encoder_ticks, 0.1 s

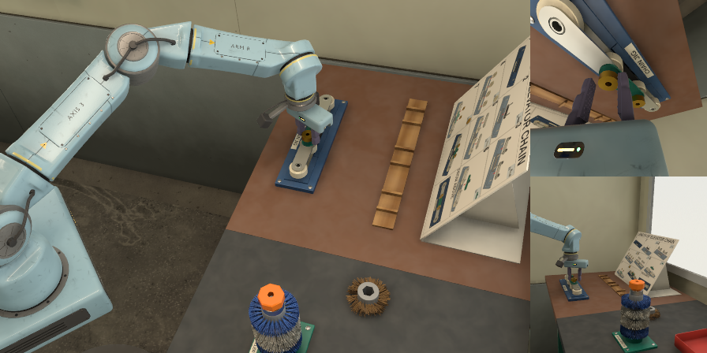R joints -27 72 -57 65 -98 -83 163, 718 36 70, 1 0 -100, -23 97 0, 34. Torso joints 581. Base. Camera 245 -832 1056, 26 61 -75, 87 -49 -10
1741,2863,1395,2788,933,1099,3907,34,581,0,0,2048

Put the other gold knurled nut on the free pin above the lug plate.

1739,2842,1399,2794,919,1091,3739,34,581,0,0,2048
